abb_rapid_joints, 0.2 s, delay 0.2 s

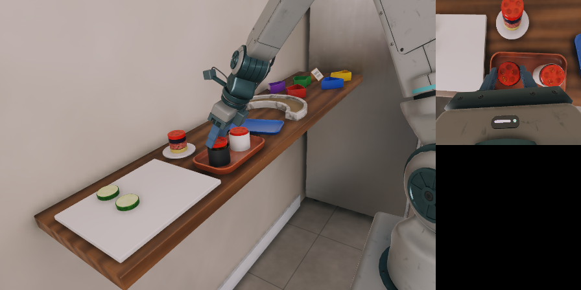R joints 42 26 19 115 23 16 129, 571 -189 76, 49 4 -87, 7 -100 -1, 50. Torso joints 532. Camera 115 419 414, 54 -73 -43, -83 -56 -10
MoveAbsJ [42.1,25.6,19.4,115.1,23.3,16.3,128.9], vmax, fine, tool0;
g_MoveTo 50.3;
Set_torso [532.1];

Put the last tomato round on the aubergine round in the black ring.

MoveAbsJ [42.3,26.3,19.6,115.2,23.4,15.6,128.5], vmax, fine, tool0;
g_MoveTo 71.3;
